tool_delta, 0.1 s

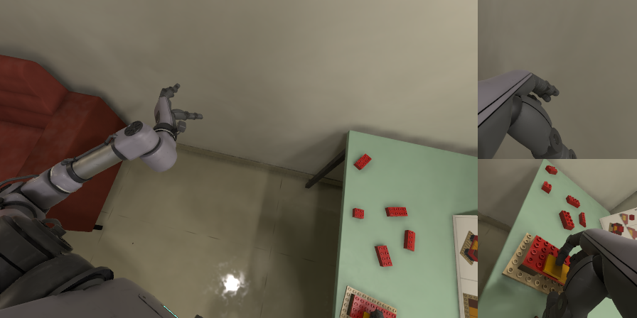R 383 787 -234, 5 100 -3, 54 0 84, 25, tips 15 19 108, 23 73 110, 5 43 74, -11 40 66, -27 38 59. L -163 585 419, 51 56 66, 65 25 -72, 96, tips 15 12 123, 26 -106 124, 5 -106 125, -16 -106 122, -40 -102 103. Base. Camera 832, 0 93 36, 100 0 0

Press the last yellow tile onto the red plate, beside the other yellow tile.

R501499503500500500501t500500500i500500500m500500500r500500500l500500500 L500500500t500500500i500500500m500500500l500500500 B500500500
